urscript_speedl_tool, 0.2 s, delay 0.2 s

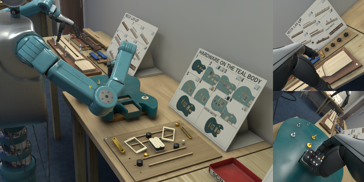R -92 667 1548, 0 100 2, -44 -2 90, 33, tips 15 22 124, 21 70 125, 4 70 126. L -365 564 1928, 0 100 0, -85 0 -53, 96, tips 15 12 123, 21 -106 124, 4 -106 125. Base. Camera 1612, 1 41 91, 100 -1 0

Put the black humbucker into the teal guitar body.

speedl(in_tool([-0.002, 0.001, 0.011, 0.00, 0.00, 0.00]), a=5) # right
rq_move(207) # right
set_thumb([0.000, 0.000, 0.000]) # right
set_index([0.000, 0.000, 0.000]) # right
set_middle([0.000, 0.000, 0.000]) # right
speedl(in_tool([0.000, 0.000, 0.000, 0.00, 0.00, 0.00]), a=5) # left
rq_move(0) # left
set_thumb([0.000, 0.000, 0.000]) # left
set_index([0.000, 0.000, 0.000]) # left
set_middle([0.000, 0.000, 0.000]) # left
set_base([0.000, 0.000, 0.00])
